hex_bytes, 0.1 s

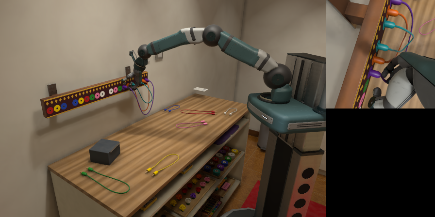R -215 388 1305, -80 58 -18, 44 76 47, 16, tips 17 25 107, 17 69 108, 7 44 74. Base. Camera 1506, 0 37 93, 100 0 0

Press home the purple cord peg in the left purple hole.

7A9820792800800800DAA8008008008008008008008008008068007FB
